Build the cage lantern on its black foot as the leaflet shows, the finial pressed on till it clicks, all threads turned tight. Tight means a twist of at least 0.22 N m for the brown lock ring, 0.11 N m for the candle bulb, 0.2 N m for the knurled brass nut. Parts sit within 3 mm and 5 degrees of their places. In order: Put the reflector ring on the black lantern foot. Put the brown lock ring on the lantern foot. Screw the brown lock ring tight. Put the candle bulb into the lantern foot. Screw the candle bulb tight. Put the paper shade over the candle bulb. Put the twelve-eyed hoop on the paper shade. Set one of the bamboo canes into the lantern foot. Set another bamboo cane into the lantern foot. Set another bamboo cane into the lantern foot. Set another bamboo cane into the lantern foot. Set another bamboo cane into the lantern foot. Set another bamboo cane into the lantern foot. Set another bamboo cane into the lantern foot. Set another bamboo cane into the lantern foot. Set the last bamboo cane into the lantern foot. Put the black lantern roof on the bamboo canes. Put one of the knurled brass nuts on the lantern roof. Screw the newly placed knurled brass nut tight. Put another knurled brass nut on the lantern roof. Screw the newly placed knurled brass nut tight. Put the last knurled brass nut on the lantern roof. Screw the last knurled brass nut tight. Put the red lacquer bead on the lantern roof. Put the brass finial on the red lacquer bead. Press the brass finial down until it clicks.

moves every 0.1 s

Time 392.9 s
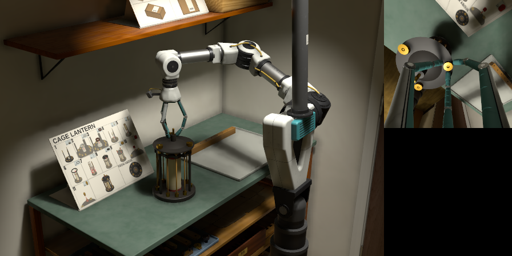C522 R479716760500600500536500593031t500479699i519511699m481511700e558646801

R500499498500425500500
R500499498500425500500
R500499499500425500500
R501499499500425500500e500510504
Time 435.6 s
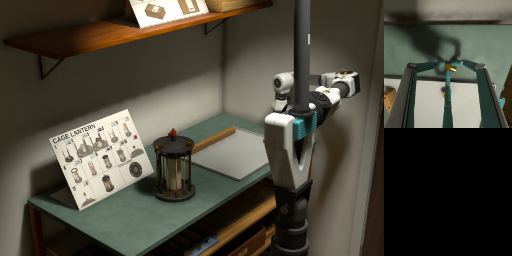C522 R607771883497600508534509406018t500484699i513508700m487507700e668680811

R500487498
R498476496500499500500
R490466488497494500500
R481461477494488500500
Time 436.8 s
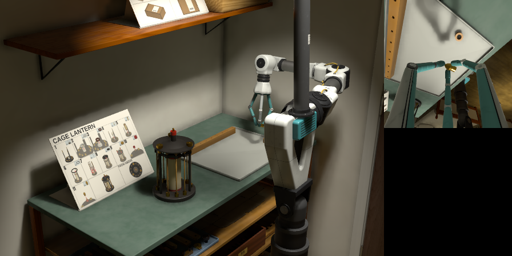C522 R579743852493597475581491443018t500484699i513507700m487507700e657674817

R454469449485472511500
R454468449485473513500
R455469449485473514500
R455469449485474515500
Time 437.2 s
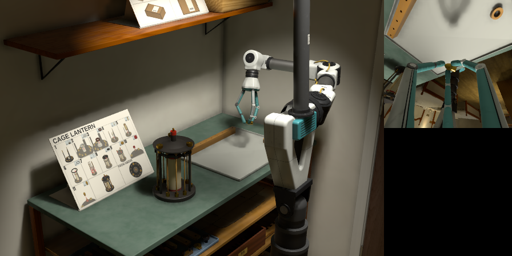C522 R563733835491590457596496472018t500484699i513507700m487507699e647672820

R455469449485475516500i489496496
R454470448486475518500
R454471448486476519500e470487507
R453472447486477520500e469487505
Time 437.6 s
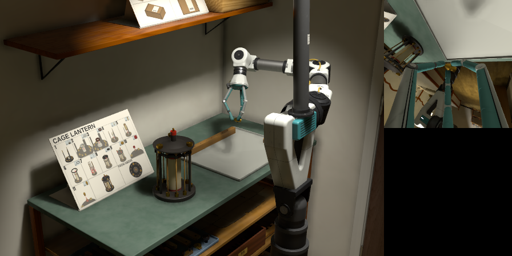C522 R548723817490580441599513501018t500484699i513508699m487507700e637671823

R453473448486478521500e469491504
R453475447486479522500e467501505
R453478446486480523500e465505505
R453479446486481524500
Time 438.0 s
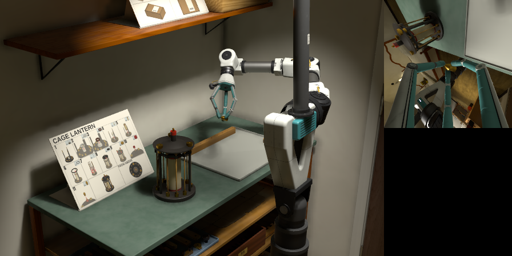C522 R534715802488569428592535519018t500484699i513508699m487507700e626669825

R453480445486482525500
R452481445486484526500i489495496m512496496
R452482445487485527500
R452483444487486527500e462519499
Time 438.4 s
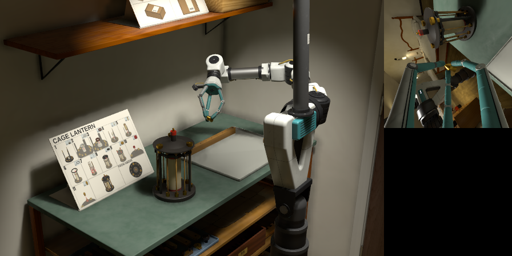C522 R516707782487552415570565529018t500485699i513508699m487508700e613673826

R452484443487487528500e460520497
R452486443486488528500e457524495
R451486443486490529500e456527493
R452487444486491529500e455531490
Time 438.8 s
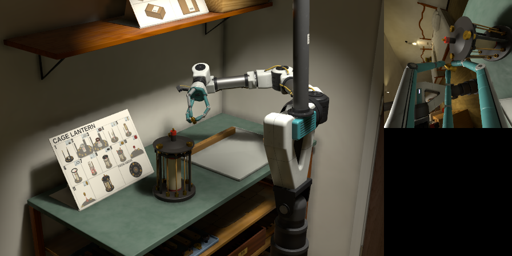C522 R501701765487537408545585527018t500485699i513508699m487508700e599680825

R455487447488493528500e458528489
R460488453489495525500
R469491463491497520500
R478494473493498514500
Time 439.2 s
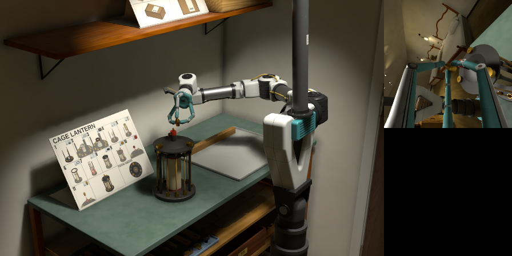C522 R485696747486518403512598517018t500485699i513508699m487508700e585688821

R488496483496499509500
hold
hold
R500499498
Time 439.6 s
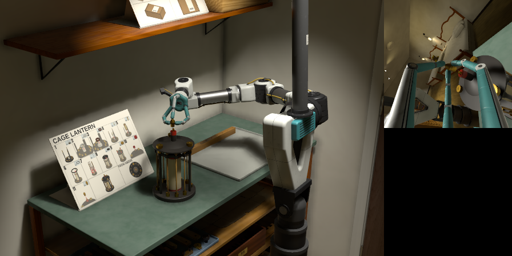C522 R482695743486514402503599513018t500485699i513508699m487508700e582691820

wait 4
R501500498
hold
hold
hold
R502500499498500500500
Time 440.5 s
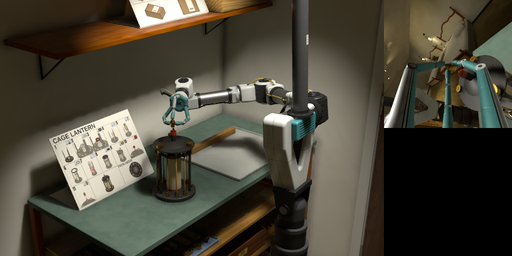C522 R482696743486514402504599513018t500485699i513508699m487508700e582691820

R503501500496500500500
R503503500
R502505500
R501505499
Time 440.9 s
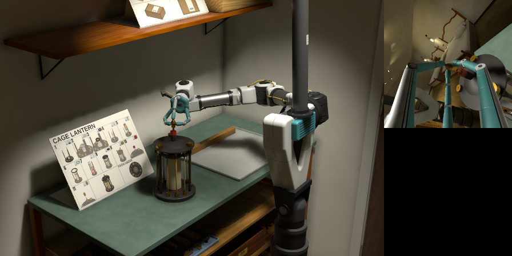C522 R482696744486510402504599510018t500485699i513508699m487508700e583694820

R500506498
R500506498
R500506498
R500504498
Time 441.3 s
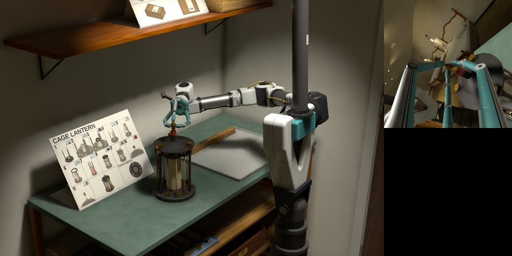C522 R482698744486510402503599510018t500485699i513508699m487508700e583695820

hold
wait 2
Rt500504499i491497497m508496497
Rt500501499i497499499m503499499
Rt500499500i501500500m499500500
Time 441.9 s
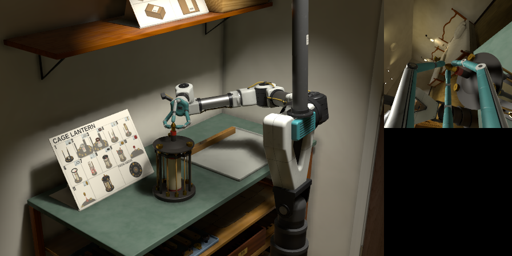C522 R482699744486510402504599510019t500484698i514509700m486508700e583695820

Rt500499500i501500500m499501500
Rt500498500i501501500m499501500
Rt500497500i502501500m498501500
Rt500494500i505503500m495503500
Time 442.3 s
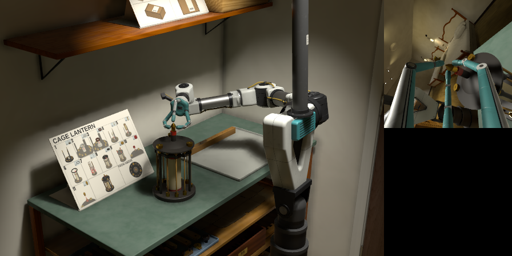C522 R482699744486510402504599510025t500481699i516510700m484510700e583695820

Ri505503500m495503500
Rt500496501i504502500m496502500
hold
R500499499501500500500
R500497498507500500500
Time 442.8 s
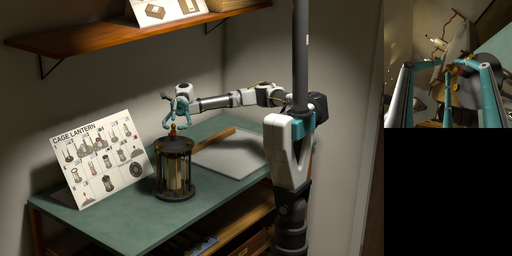C522 R482699744486510402504599510036t500476700i521513700m479512700e583695820

R500494498514500499500
R501490496525499497500e495451503
R500487495534500496500
R500485493541500495500
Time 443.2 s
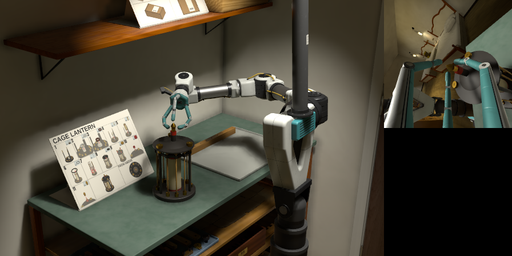C522 R482699744487532406506595532036t500476700i521513700m479512700e581683820

R499485492544500494500
R499485491546500494500
R499486491547500494500e475414468
R499486490547500494500e475414459
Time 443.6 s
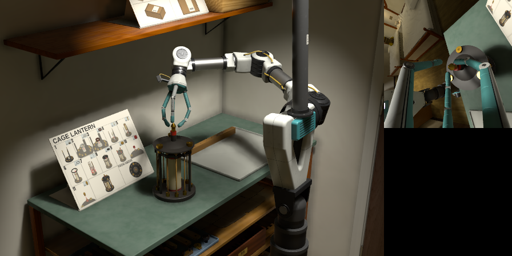C522 R482697743491574433512567573036t500476700i521513700m479512700e574656815

R499487489547500495500
R499489489544500495500
R499491490541500496500
R499493492533501496500
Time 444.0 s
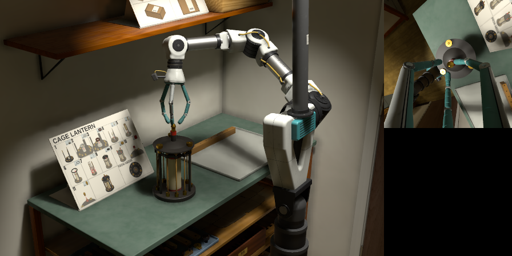C522 R482695743497597478515523596036t500476700i521513700m479512700e565631797

R499495494525501497500
R500496496515500498500
hold
hold
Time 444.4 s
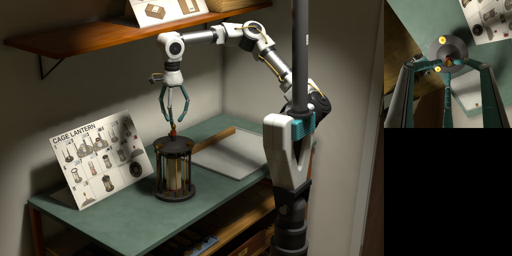C522 R482694743500600500516500599036t500476700i521513700m479512700e560622787

hold
hold
hold
Rt500505500i495497500m505497500
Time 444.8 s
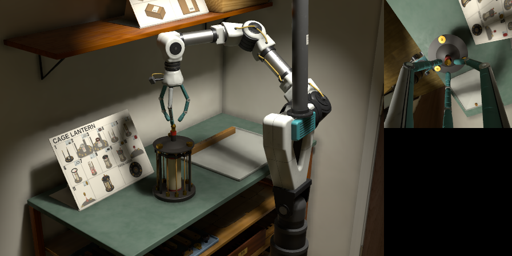C522 R482694743500600500515500599036t500476700i521513700m479512700e560622787

hold
Rt500505500i495497500m505497500
Rt500505500i495497500m505497500
Rt500505500i495497500m505497500
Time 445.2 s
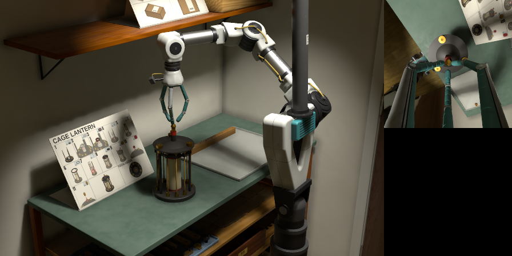C522 R482694743500600500515500599021t500483700i515509700m485509700e560622787

Rt500505500i495497500m505497500
Rt500505500i495497500m505497500
Rt500505500i495497500m505497500
Rt500505500i495497500m505497500
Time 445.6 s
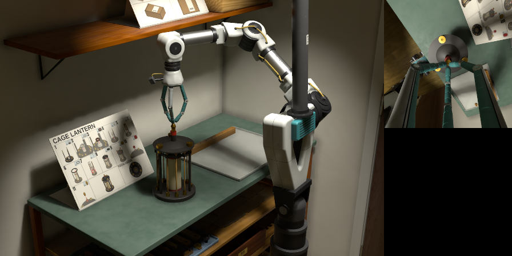C522 R482694743500600500515500599005t500490700i507505700m493504700e560622787

Rt500505500i495497500m505497500
Rt500505500i495497500m504497500
Rt500502500i497498499m503498499
R500501498t500506498i492495497m508495497
R500503498500500501500
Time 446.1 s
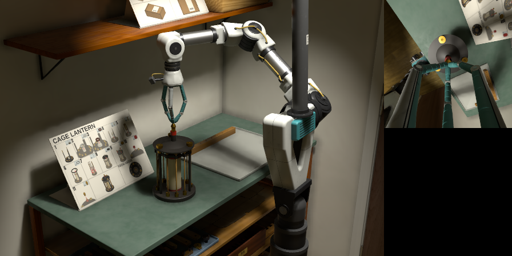C522 R482694743500600500515500599000t500494700i505503700m495503700e560622787

R500506497
R500507498m508496497
R500508498
R500512498i494496497m506496497e499503502
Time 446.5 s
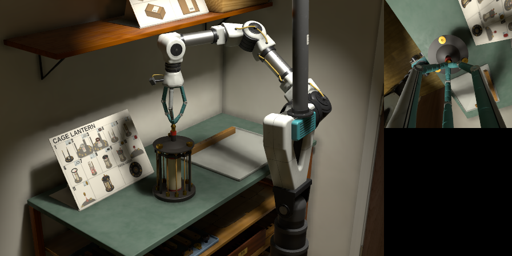C522 R482695743499600500515500599000t500496699i504502700m496502700e560623787

R500515498t500506498i491494496m510494496
R500518498500500499500
R500521498i490494497
R499523498
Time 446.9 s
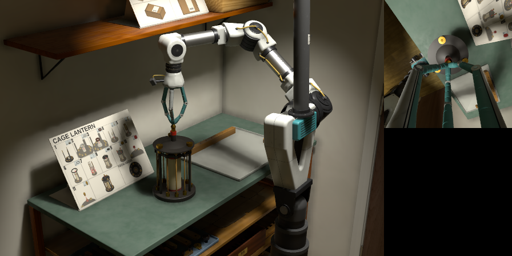C522 R482696743498600500516500599000t500496699i504502699m497502699e560622787

R499525498
R499526498
R499527498
hold
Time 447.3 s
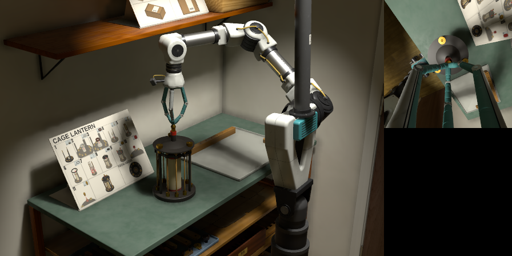C522 R482696743498600500516501599000t500497699i505503698m496503698e560623787

hold
R499522499
R499517499
R499511498
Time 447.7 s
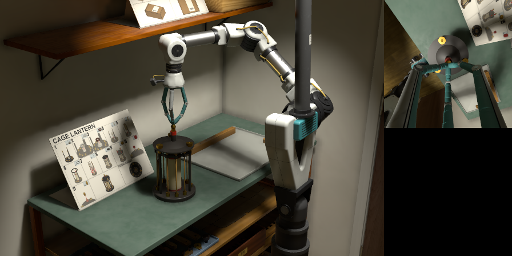C522 R482696743498600500516500599000t500497699i505503698m496503698e560623787

R500506498
R500503498
R500501498
hold
